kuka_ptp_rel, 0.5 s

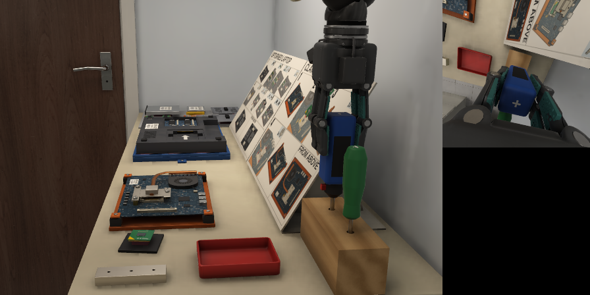R joints 134 -1 33 59 -23 -80 101, 890 29 185, -1 0 -100, 95 31 -1, 42. Torso joints 425. Base. Camera 874 -703 365, -22 94 -26, 97 22 0

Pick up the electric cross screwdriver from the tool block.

PTP_REL {A1 0.64, A2 0.48, A3 2.25, A4 -3.28, A5 -1.01, A6 -4.17, A7 -10.84}
GRIP(35.8)
